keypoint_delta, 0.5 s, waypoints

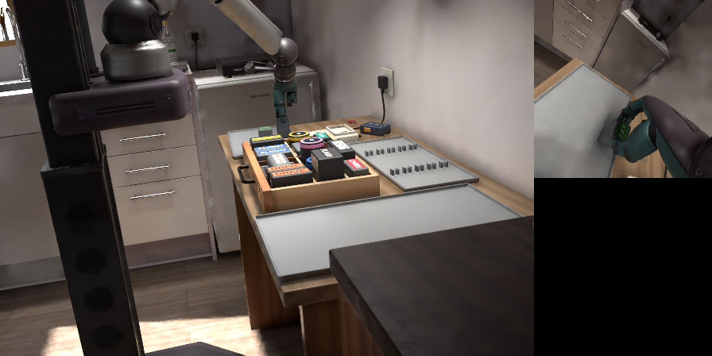R 12 360 1690, 0 100 -1, -6 1 100, 35, tips 15 22 124, 23 72 125, 6 72 125, -10 40 60, -21 40 54. Base. Camera 1195, -3 31 95, 100 10 0

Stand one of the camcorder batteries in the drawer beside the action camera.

R510462476488501516511501484t501515497i499492499m500493498r500501497l500501498 B500500500
